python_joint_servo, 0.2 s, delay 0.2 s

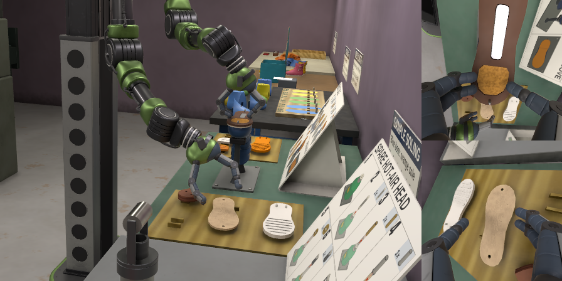R joints 50 -2 73 79 -44 46, 471 -550 837, 51 -43 -74, -84 -42 -33, 81, tips 0 -50 146, 12 48 147, -12 48 147. L joints -57 34 58 -37 -72 -115, 475 -271 966, 3 0 -100, 100 3 3, 44, tips 0 31 129, 12 -30 131, -12 -30 131. Torso joints 760. Base. Camera 655 -1740 1305, -17 95 -27, 98 19 5
right.servo_j([0.879, -0.031, 1.275, 1.387, -0.762, 0.796])
right.gripper.move(0.081)
right.move_thumb(0.000, -0.050, 0.146)
right.move_index(0.012, 0.048, 0.147)
right.move_middle(-0.012, 0.048, 0.147)
left.servo_j([-1.001, 0.599, 1.008, -0.645, -1.253, -2.015])
left.gripper.move(0.044)
left.move_thumb(0.000, 0.031, 0.129)
left.move_index(0.012, -0.030, 0.131)
left.move_middle(-0.012, -0.030, 0.131)
torso.move(0.760)
base.move(0.000, 0.000, 0.000)

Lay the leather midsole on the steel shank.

right.servo_j([0.848, 0.099, 1.241, 0.959, -0.880, 1.345])
right.move_middle(-0.012, 0.049, 0.147)
left.servo_j([-0.981, 0.413, 1.368, -0.633, -1.271, -2.085])
left.gripper.move(0.049)
left.move_thumb(0.000, 0.034, 0.130)
left.move_index(0.012, -0.032, 0.131)
left.move_middle(-0.012, -0.032, 0.131)
